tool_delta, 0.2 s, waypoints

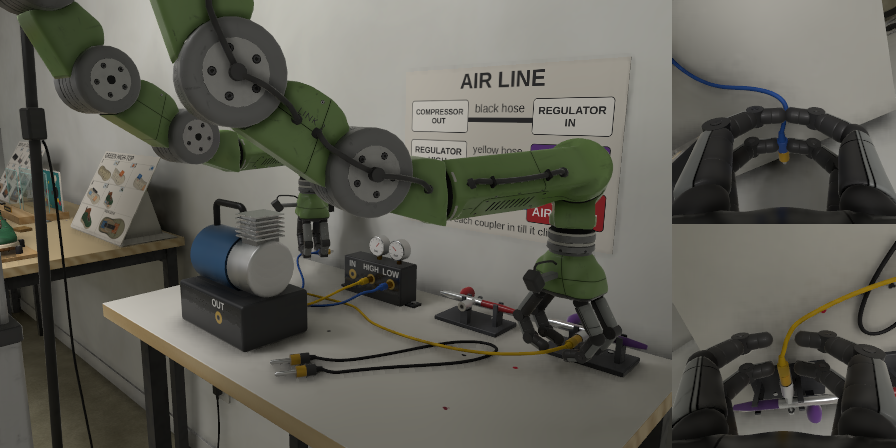R 316 332 727, 1 100 1, -60 0 80, 21, tips 18 -18 131, 18 19 130, -18 18 131, -18 -19 130. L -54 321 1217, 0 100 0, -23 0 97, 0, tips 19 7 130, 18 -5 129, -18 -12 129, -18 10 129. Base. Camera 362, 0 20 98, 100 0 0

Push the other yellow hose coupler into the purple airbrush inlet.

R500500500500500500499t500500500i500499500m500499500r500501500 L500500500500500500500t500483487i500524480m500524483r500476483 B500500500
